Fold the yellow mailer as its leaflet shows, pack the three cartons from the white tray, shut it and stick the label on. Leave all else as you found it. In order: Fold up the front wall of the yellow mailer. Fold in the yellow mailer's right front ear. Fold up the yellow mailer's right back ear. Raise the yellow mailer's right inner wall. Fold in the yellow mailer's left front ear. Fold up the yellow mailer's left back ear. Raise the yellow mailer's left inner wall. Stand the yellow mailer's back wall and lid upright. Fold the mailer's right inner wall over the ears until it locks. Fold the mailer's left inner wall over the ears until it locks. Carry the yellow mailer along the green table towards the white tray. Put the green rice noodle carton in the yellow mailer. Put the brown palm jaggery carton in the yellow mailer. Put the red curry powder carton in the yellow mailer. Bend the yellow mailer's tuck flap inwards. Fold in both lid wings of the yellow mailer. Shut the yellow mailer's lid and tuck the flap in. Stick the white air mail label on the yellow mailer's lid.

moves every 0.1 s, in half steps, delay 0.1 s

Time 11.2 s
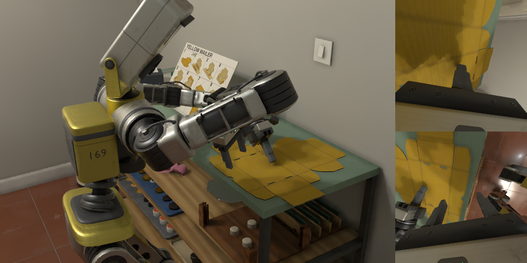C524 R525664556524595521441531426070e540584483 L560685588535570438519429432000e471642643

R479542517513538496500 L497520499
R489550510513538496500 L488520494
R495554504513534494500e504530556 L479520488
R497556504509522496500e505534548 L466518481e485498514
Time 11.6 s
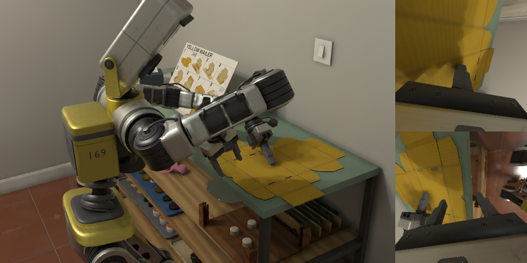C524 R521674559535591522425541448070e541587497 L559686588537569438519428433000e470643643

R498558505505510497500 L457518476
R502556504502504499500 L460518477
R504548505 L466518481
R517528512 L475518485
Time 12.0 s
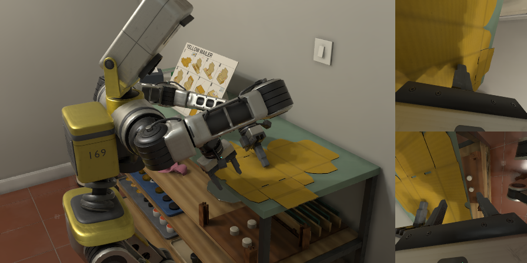C524 R521686560538590522422544455070e543596506 L553686584538568438518428433000e467642646

R527508516
R523488511499500503500
R514472507498500505500
R515458508495500509500
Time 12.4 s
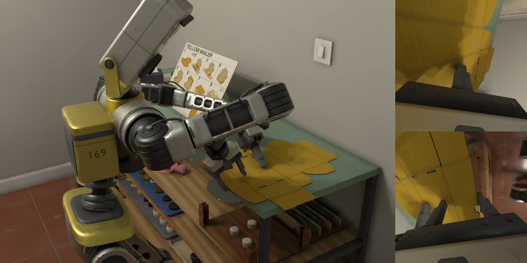C524 R525687563537591521422542455071e544598505 L552686583538568438519428433000e465642647

R524452513491500513500
R539452521487500519500
R550458529486500527478
R550472529490500534500
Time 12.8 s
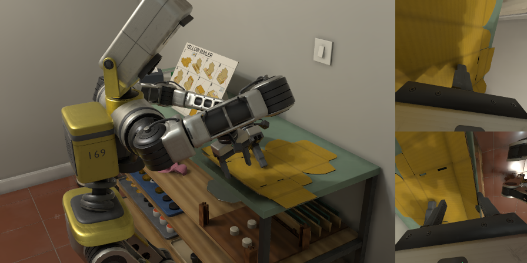C524 R530678565524596513417527451071e543592500 L552686584538568438518428433000e465642647

R540486523496498537469
R535500519508498530500
R536510520517498516500
R535520519516500510500
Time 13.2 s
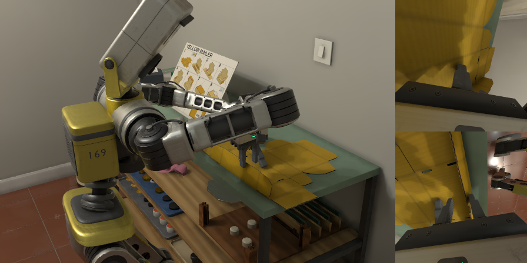C524 R538676570500599513414507450036e545598495 L552686583538568438519428433000e465642647

R530524517512500507500
R515514508508500503500
R497498495
R478484473e497478470
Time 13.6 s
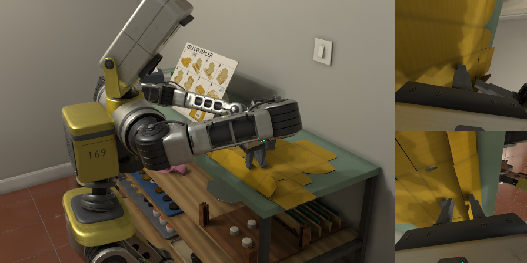C524 R542678572495598521413506450036e547603492 L552686583538568438519428433000e465642647

R469478448500500500500e494470454 L494518496
R481488436494500505500 L507518505
R506502433486500509500 L526518517
R541508434 L538518524
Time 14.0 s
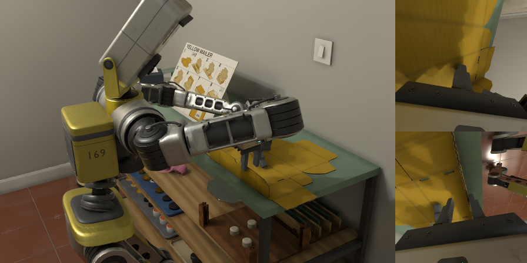C524 R537675561493598518413503450036e546599484 L553686584537568437519428433000e466642646

R566510433 L538518524
R559518438498500501500 L530518521
R542526449 L521518516
R521520470 L512518512
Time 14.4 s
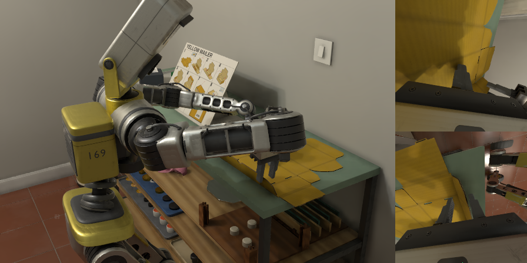C524 R549678547492598515413500450036e545603471 L559686588536568436519428433000e471643643

R508508489
hold
hold
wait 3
R504502503
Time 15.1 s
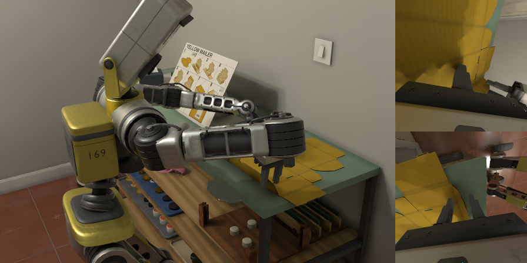C524 R550680545492599515413500450036e545604468 L560686588536568436519428433000e472643642

hold
hold
hold
R540514514504496503500
R574522529507494505500
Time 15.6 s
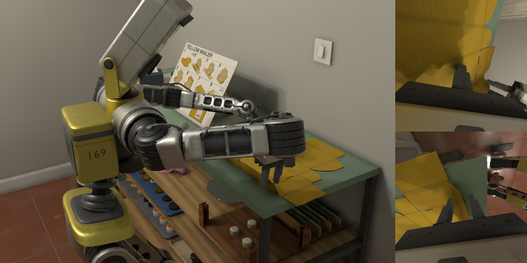C524 R550680545492599515413500450036e545604468 L560686588536568436519428433000e472643642

R566518541507496505500
R542508551507498505500
R518504560509500505500e507508548
R499502563508502503500
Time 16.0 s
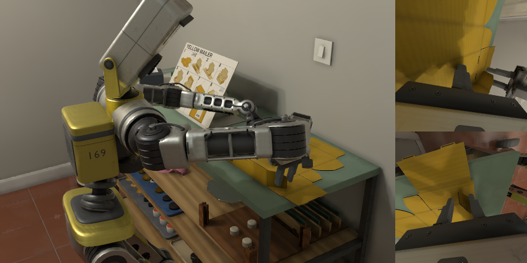C524 R562683551488597519415499447036e547610477 L561686588536568437519428433000e472643642

R480500556508500503500
R464500546509500505500
R453502531509500505500
R451502519507500505500
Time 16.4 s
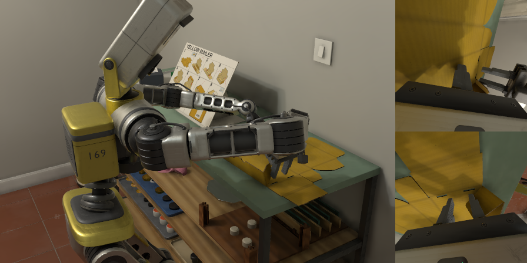C524 R559683565484595526415500448036e548611484 L561686588536568437519428433000e472643642

R478502506
R517502503
R569502505493500495500
R604502510486494489500
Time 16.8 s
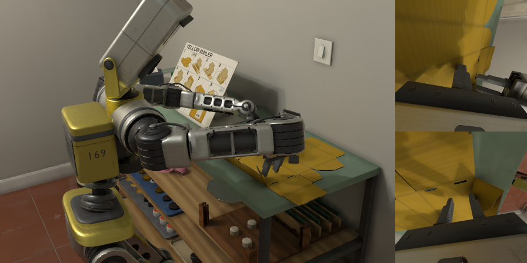C524 R555683567482594529415500448036e548611484 L561686588536568437519428433000e472643642

R590502508490458485500
R561504502498418481540
R546506498501400479500
R544506499501398479500e495510545
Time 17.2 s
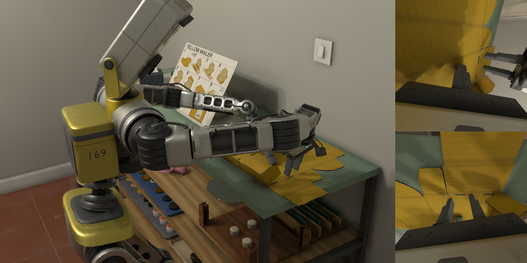C524 R571683568485597520428503430036e548615496 L561686588536568437519428433000e472643642

R544506499501398479500e492506539
R545504501501398479500e491508537
R544504499501398479500e492510530
R540506501502404481500e492508526
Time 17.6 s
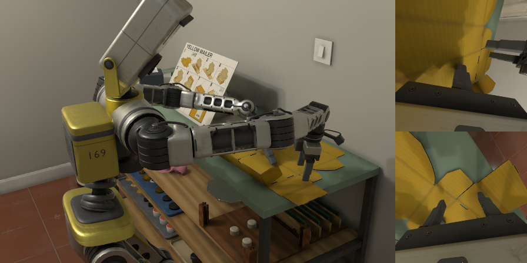C524 R582684568490599510508511401076e546617505 L561686588536568437519428433000e472643642

R524518504501440488500
R507528505500478496500
R494520512
R491506518
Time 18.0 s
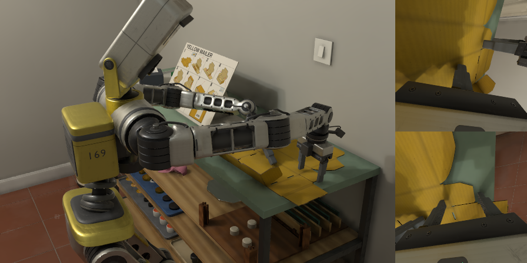C524 R587687569495600507552509415076e545620509 L561686588536568437519428433000e472643642

R491500518
R496494511
R494486510
R494480512 L500518500
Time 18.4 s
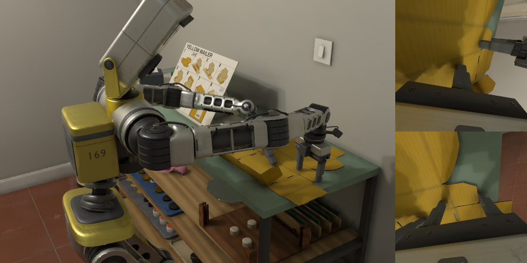C524 R586687570496600506552508415077e545620511 L561686589536569437519428433000e471643642

R493476512
R490472516
R486468522
R484470527503500501485
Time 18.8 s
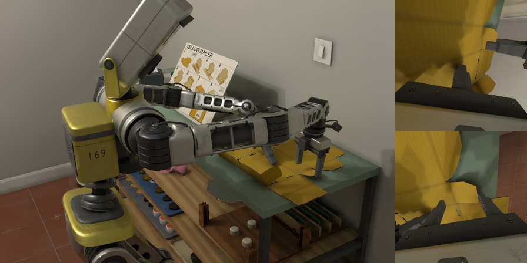C524 R585682571496600506552507415077e545617511 L561686589536569437519428433000e471643642

R482480531504500503500
R475494536507500505479
R476510538511500508500
R473526542512498512484
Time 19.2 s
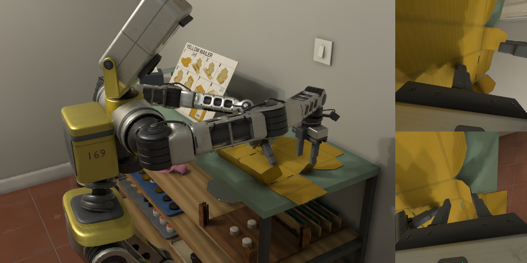C524 R583674575497600507551507415048e544613513 L561686589537569437519429432000e472643642

R473542542520498515500
R478558537527498518500
R487576524524500517500
R490562525523502516500
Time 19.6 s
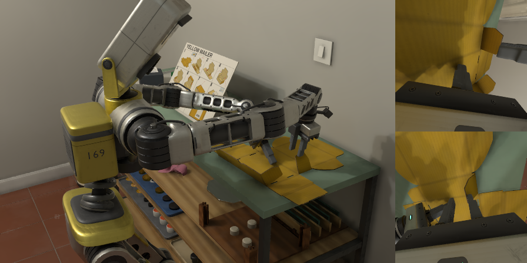C524 R577676583489598518552522417032e544617514 L561686589537568437519428433000e471643642

R493518514515500508500
R503490496503500501500
R519468471488500493500
R532460447478500486500
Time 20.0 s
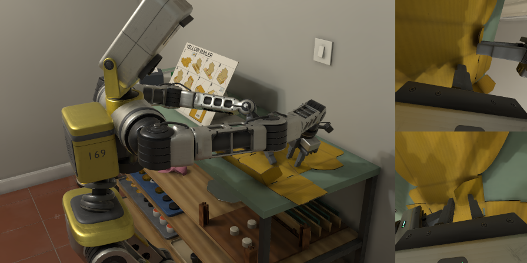C524 R576683586482594529549534420032e544622512 L561686589536569437519428433000e471643642

R517478434477500484500
R493504435481500489500
R489510459
R498504487497500499500
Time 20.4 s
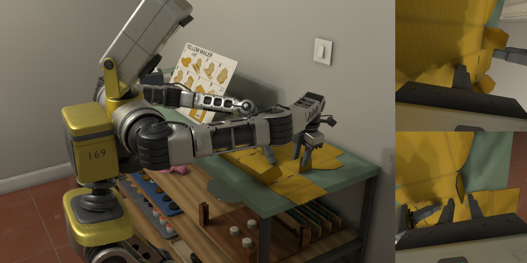C524 R579678573492599513552515416032e547615504 L561686589536569437519428433000e471643642

hold
hold
R500504500
hold
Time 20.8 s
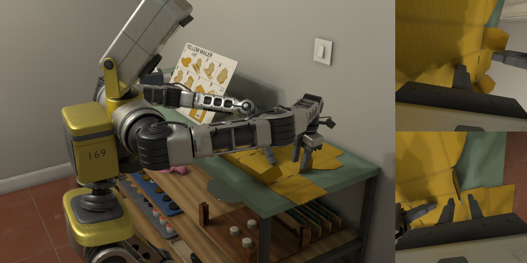C524 R578678571493599512552514416032e547615502 L561686589536569437519428433000e471643642

R494504483
R482506453
R485510427500498500540e509486421
R504514416500498500540
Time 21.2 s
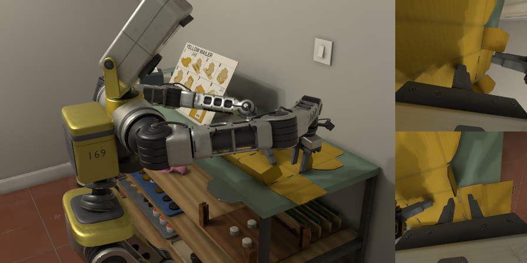C524 R576679566493599512552514416032e548614496 L561686589536569437519428433000e472643642

R519518415498498501540
R527524416499498503512
R521530437
R510536471
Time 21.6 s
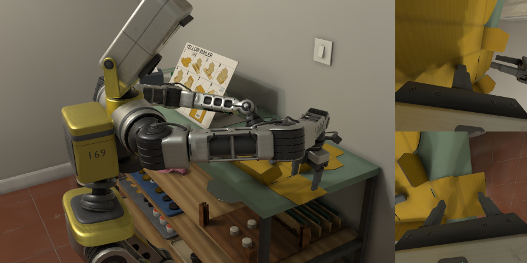C524 R578682548493599512553514416077e548614480 L561686589536569437519428433000e471643642

R497532504
R490516520
R490500520499500498500
R491492518499498498500
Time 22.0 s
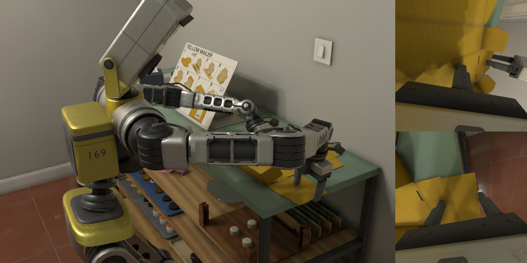C524 R579688545493599511553513416078e548617478 L561686589536569437519429433000e471643642

R491486518499498498500
R494482516
R494478516500500500500
R492472520498498501500
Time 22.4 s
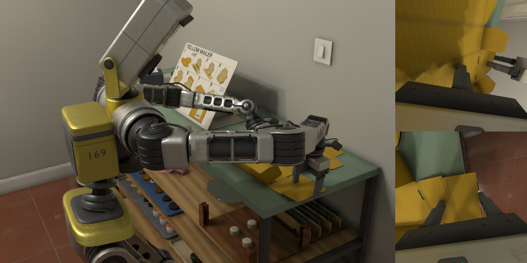C524 R578686546495600508553510416078e548615479 L561686589536569437519429432000e471642643

R487470524500498500500
R485468529
R483474530505498502480
R485482529506498504500
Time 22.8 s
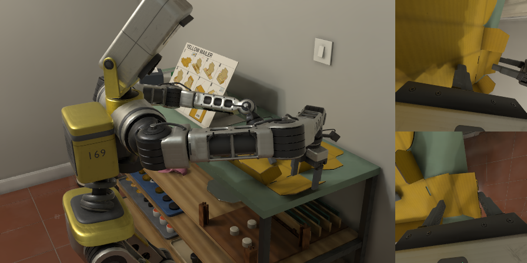C524 R577679548496600506553507416078e548611481 L561686589536569438519429432000e471642643

R488494521504500503460
R492502515501500502500
R499508503495500498464
R509510487488500493500e499486512
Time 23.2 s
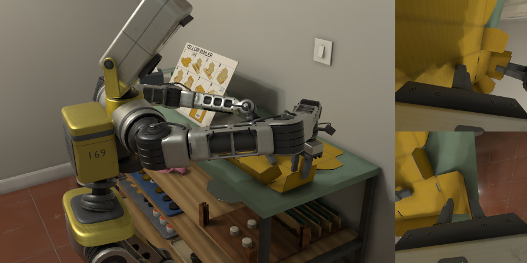C524 R574677553495600507554509416036e548611484 L561686589537569437519429432000e471642643

R511508486488500493500e499486512
R505504497494498496500
hold
hold
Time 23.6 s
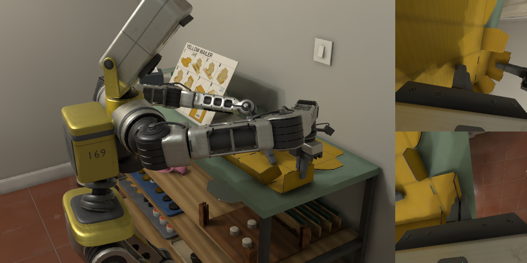C524 R575678551500600500554500416002e548609486 L561686589537569437519429433000e471642642

hold
R501486502496500497500
R496470506491500495500
R489454519487500491500
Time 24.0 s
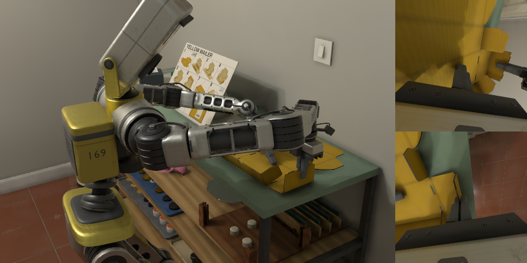C524 R576677551500600500554500416002e548608486 L561686589537569437519429433000e471643642

R482446531481500489500
R472448544478500486500
R466456554478500486500
R460470564480500485500
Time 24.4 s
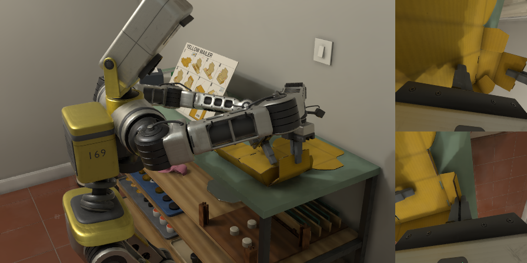C524 R571666557508599487553484417002e546601496 L561686589537569437519428433000e472643642

R460482566481498487500
R479490539
R500496504500500500530
R517498476512500506500
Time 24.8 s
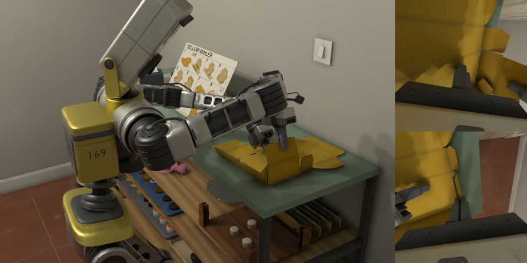C524 R564662568517595473551468420002e541599513 L561686589537568437519428433000e472643642

R522496467522500514500
R519492471533500522500
R512480483540498528500 L497516499
R507460492539498526500 L497502499
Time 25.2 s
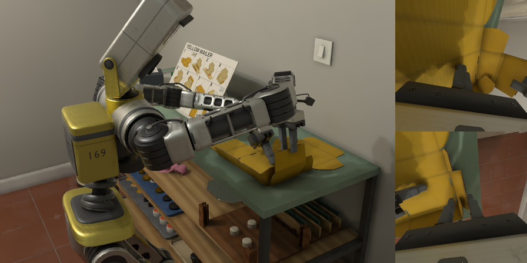C524 R567661563510598485553482417032e545599500 L561686589537568437519428433000e472643642

R500452500533500522500 L494486501502498504500
R476468534529500519500e501500484 L478460510502490508500
R452494567527500518468 L463440520500478513536e467448542
R448526576525502510500 L452448521499458525500e462436545
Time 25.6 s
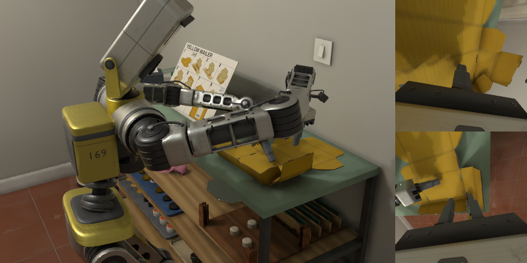C524 R567653565490598515553518417032e546601489 L559682589537570439523430433000e470640645

R454550566524504504500 L450464515498440537500
R459566557523506502500 L447470510498430543500
R463576553525506501500 L443470514499426545500
R467586547522504500500 L437472517497424546500
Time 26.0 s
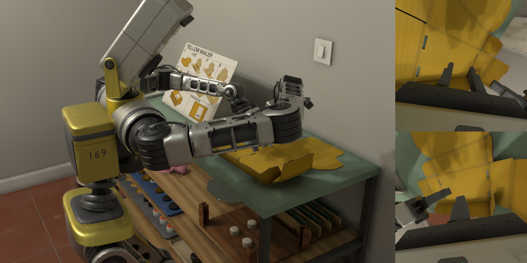C524 R556662580486593533550535421000e548607491 L548673593541579455563440451036e463626653

R476600534518504500500 L432472519496418548500
R484600521513502500500 L424474521496414551500
R494572510 L416486524496412553500
R499542503 L410500525497418550500e483470506
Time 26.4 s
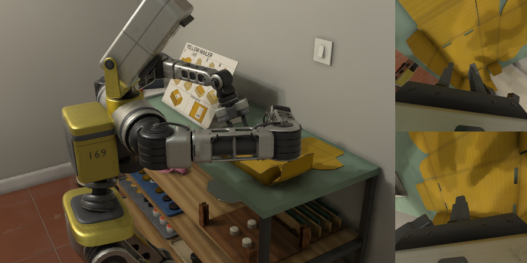C524 R551682587486588546548546425000e548620492 L533667597531592476595468502036e459616655

R502528499 L412516524498430543500
R501522497 L425536520498448532500
R501522497 L459566515497474517500
L489576510
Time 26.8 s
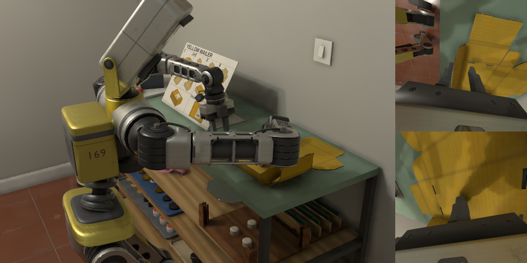C524 R550687588487587547548547426000e548623493 L515670602512598486586497551036e454613657

L500548504
L503514501501500502500
hold
L502500499500500500500
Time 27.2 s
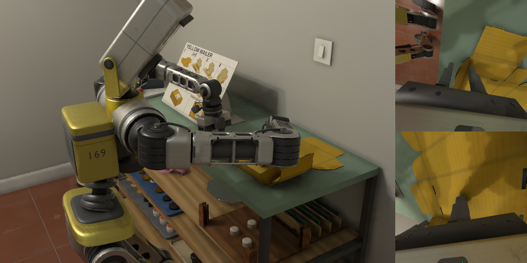C524 R550687588487587547548548426000e548623492 L513680604510598486584500554036e453618658

hold
hold
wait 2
L504502503
hold
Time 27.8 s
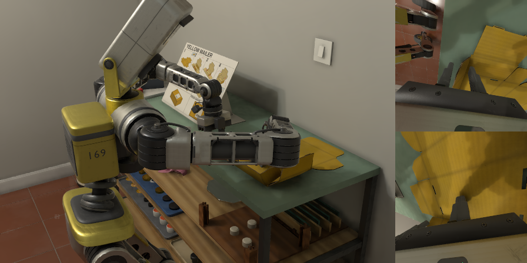C524 R550687588486587547548548426000e548623492 L513680603510598486584500554036e453618658

hold
L539512526497502499500
L573522547494502496500
L578518538491502495500
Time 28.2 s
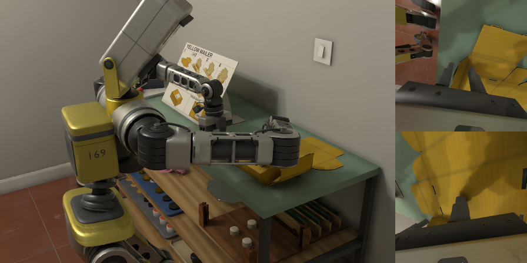C524 R550687588487587548548548426000e548623492 L516681606510598485584500554036e454618657

L569508514491500495500
L562502490493500495500e540504481
L556500473492500493500e541502478
L542500458492500493500e532502483
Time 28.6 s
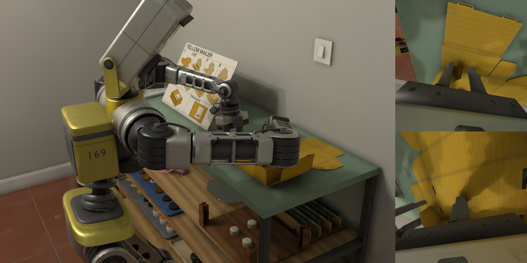C524 R551687588487587547548548426000e548623492 L530683610512597479585501553036e461621654

L524502449493500495500
L506502444493500495500
L496500446493498495500
L498502477495498498500
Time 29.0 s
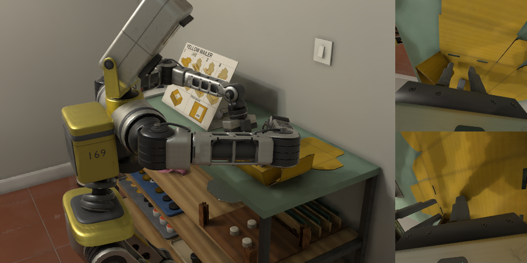C524 R551687588486587547548548426000e548623492 L537683599517595473585500553036e467622651

L511502515498500501500
L536502561507500505500
L553502588515508508500
L548502577519544502500
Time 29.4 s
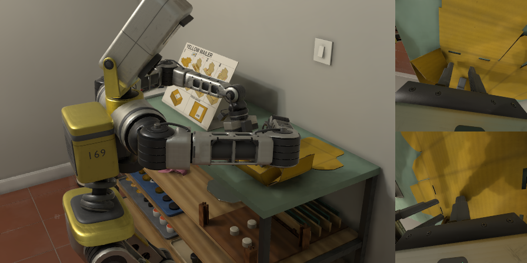C524 R551687588487587547548548426000e548623492 L540683601517595474585500553036e468622650

L530504552519580493540
L519504540517598490500
L516506539517602490500
L519506540517604490500
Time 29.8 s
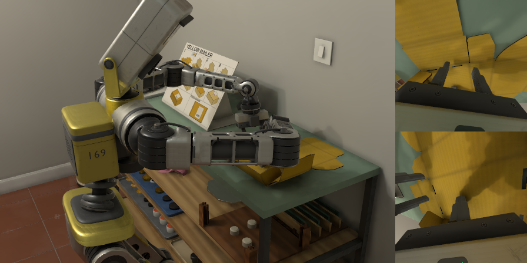C524 R551687588487587547548548426000e548623492 L547683613509598480599494515053e474622646

L519504540519604489500
L519504540519602489500
L517508536515596490500
L512518521511560495500
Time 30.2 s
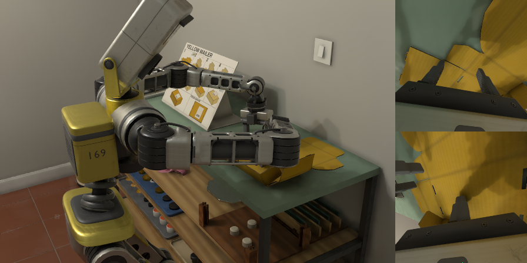C524 R551687588487587547548548426000e548623492 L551684623505599489574490433076e478622642

L508528503
L511520490
L514508482500500500500
L510500484
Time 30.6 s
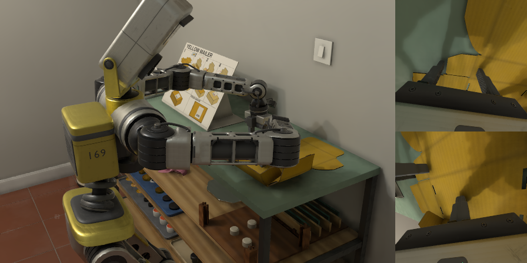C524 R551687588487587547548548426000e548623492 L553687624504600493553492416076e480624640

L506494490
L506486490
L507480488
L508474485
